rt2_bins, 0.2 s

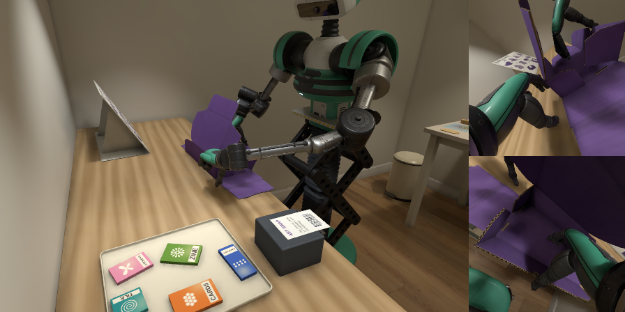R 397 -67 49, -16 0 -99, 99 6 -16, 96, tips 15 -12 123, 21 105 125, 4 106 125, -12 107 121, -28 103 103. L 548 85 38, 9 -42 -90, -2 91 -42, 67, tips 15 -6 124, 24 -88 125, 6 -89 125, -10 -40 66, -22 -39 60. Base. Camera 857 893 475, -40 -83 -39, -90 43 1

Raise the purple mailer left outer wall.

0 133 129 118 127 136 128 0 128 128 128 128 128 128 128 128 128 128 128 128 128 128 128 128 128 128 128 128 128 75 128 128 128 128 128 128 128 128 128 128 128 128 128 128 128 128 128 128
